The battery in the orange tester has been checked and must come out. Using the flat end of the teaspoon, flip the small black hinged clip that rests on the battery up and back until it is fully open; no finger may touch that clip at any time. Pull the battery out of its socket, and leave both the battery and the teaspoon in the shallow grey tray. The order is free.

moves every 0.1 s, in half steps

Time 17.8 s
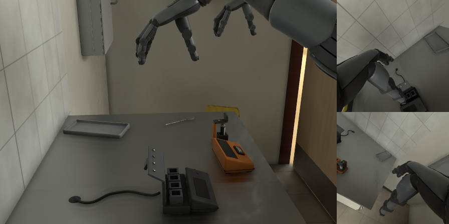C520 R556543557500600500400500495096t517487622i529606624m506607625r482607621e644558565 L501541454500600500600500505096t517513622i529394623m506393625r482393621e567524381

hold
Rm500498500
Rm500481499r501490501
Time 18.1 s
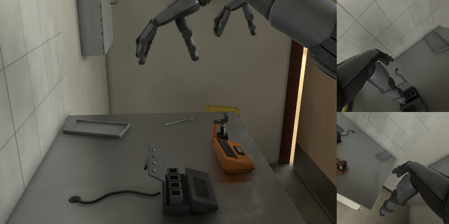C520 R556543557500600500400500495096t517487622i529606624m506606625r482607621e644558565 L501541454500600500600500505096t517513622i529394623m506393625r482393621e567524381

Rm500456486r504458495
Ri500499500m500444464r505436468
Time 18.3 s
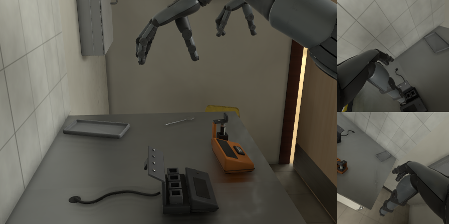C520 R556543557500600500400500495087t517487622i529606624m506575618r484580621e644558565 L501541454500600500600500505096t517513622i529394623m506393625r482393621e567524381

Rm500457457r504447448
Rm500480468r501474453
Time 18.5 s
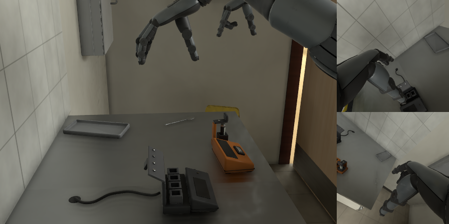C520 R557543557500600500400500495073t517487622i529605624m506549593r487544593e644558565 L501541454500600500600500505096t517513622i529394623m506393625r482393621e567524381

hold
Rm500498493r500500492
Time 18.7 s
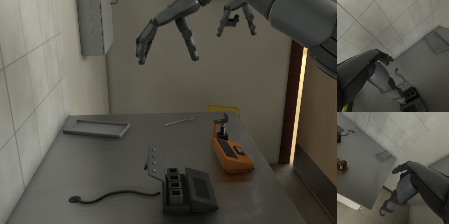C520 R557543557500600500400500495071t517487622i529605624m506544580r487540569e644558565 L501541454500600500600500505096t517513622i529394623m506393625r482393621e567524381

Ri500499501m500499495r500500497
R498514499500496500500t500506502i499489502m500500496
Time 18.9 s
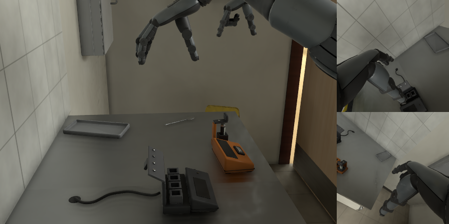C520 R557543557500600500400500495071t517487622i529605624m506544577r487540568e644558565 L501541454500600500600500505096t517513622i529394623m506393625r482393621e567524381

R498536499500490500500t500511502i498483500
R496566500500482500500t500512502i499486499
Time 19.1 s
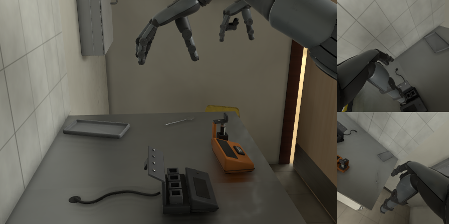C520 R556549557500600500401500490056t517494624i528591625m506544575r487540567e645560565 L501541453500600500600500505096t517513622i529394623m506393625r482393621e567524381

R492592498500474500500t500511500i499490493
R490608497500470500500t500510494i499490486e533542492
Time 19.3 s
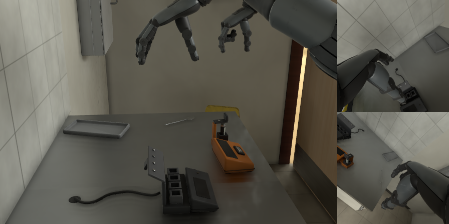C520 R555560557500600500402500479047t517501624i527585621m506544575r487540567e648564564 L501541454500600500600500505096t517513622i529394623m506393625r482393621e567524381

R492612498500468500500t500509491i499489486e534538491
R488610498500464500500t500511485i499490490
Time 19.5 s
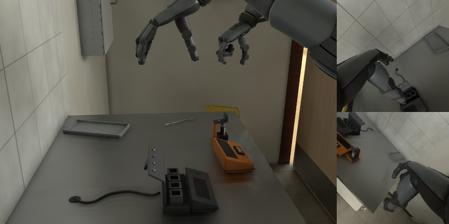C520 R554569557500600500404500471038t517507620i527579612m506544575r487540567e651568563 L501541454500600500600500505096t517513622i529394623m506393625r482393621e567524381

R479606496500458500500t500511488i499490497
R470594493500450500500t500511492
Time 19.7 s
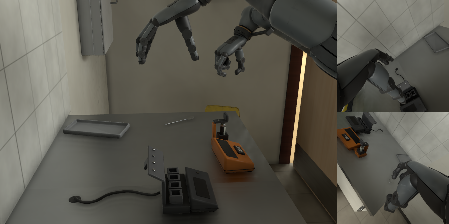C520 R551583556500600500412500452026t517515609i526572609m506544575r487540567e652571563 L501541454500600500600500505096t517513622i529394623m506393625r482393621e567524381

R459578492500444500500t500510497
R454562492500440500500t500508499i500495500
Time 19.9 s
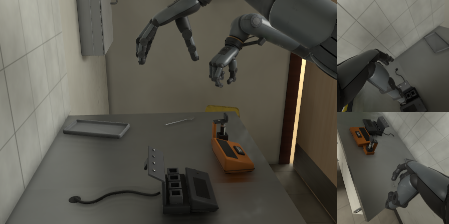C520 R547591555500600500425500434019t517521608i526569609m506544575r487540567e647571564 L501541454500600500600500505096t517513622i529394623m506393625r482393621e567524381

R451548490500440500500t500503500e433458512
R450536488500440500500t500501500
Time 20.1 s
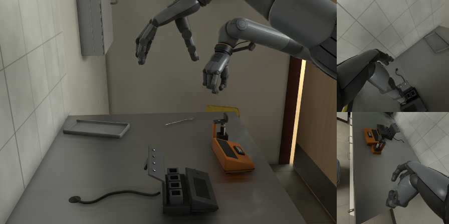C520 R543595554501600499437500422015t517524608i526566609m506544575r487540567e640567565 L501541454500600500600500505096t517513622i529394623m506393625r482393621e567524381

R450530488499440502500t500501500
R457520491501448503500t500503500e425426493
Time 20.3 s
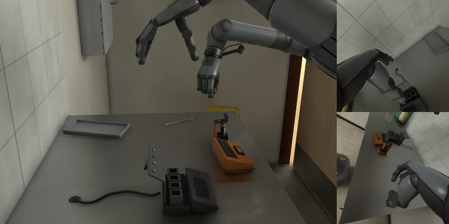C520 R536599552501600499461499408014t517524608i526565609m506544575r487540567e630560566 L501541454500600500600500505096t517513622i529394623m506393625r482393621e567524381

R471512496502464501500t500501499i500499499
R479508501500476500500t501504499i500495498m500500498r500501498e455454488
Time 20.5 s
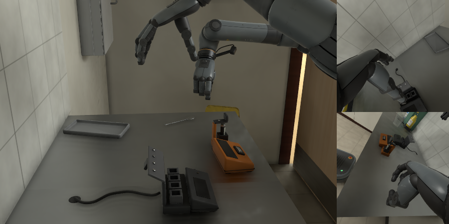C520 R533600552501600500470500405013t517525608i526565609m506544575r487540567e624551564 L501542454500600500600500505096t517513622i529394623m506393625r482393621e567524381

R483508502499478502500t500501500i500499500m500499500r500500499e460496495
R482510500499478502500i500502501m500500501e463534501
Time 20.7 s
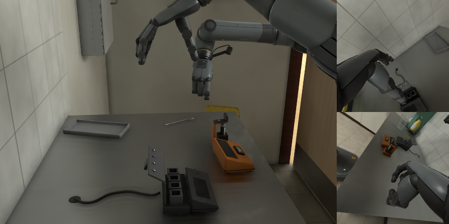C520 R531601552500600499480499402010t518527607i525563608m506544574r487540566e619550564 L501541453500600500600500505096t517513622i529394623m506393625r482393621e567524381

R475514496500472500500i500503501m500500501r500500501e450568501
R463518494501460498500e421582491
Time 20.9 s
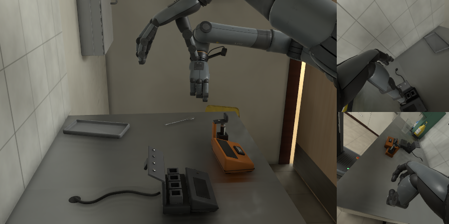C520 R528602552500600499492499400011t517526608i526565609m506544575r487540566e615557564 L501541454500600500600500505096t517513622i529394623m506393625r482393621e567524381

R451522490502450501500
R444530487502444501500t500501500
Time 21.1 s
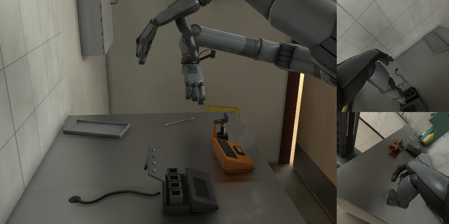C520 R524604551500600499507499400012t517526608i526565609m506544575r487540567e604566562 L501541454500600500600500505096t517513622i529394623m506393625r482393621e567524381

R445538485502448501500e396536453 L501500498
R455538488500462500500e423512458
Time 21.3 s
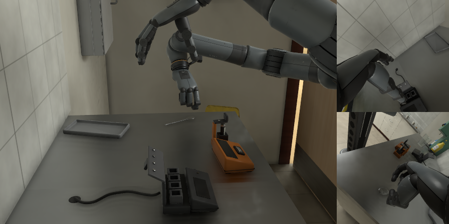C520 R516610549500600499530499405011t517527608i526565609m506544575r487540567e593570556 L501542454500600500600500505096t517513622i529394623m506393625r482393621e567524381

R470528493502476501500e448500471 L502498501
R486514497502488501500e474498484
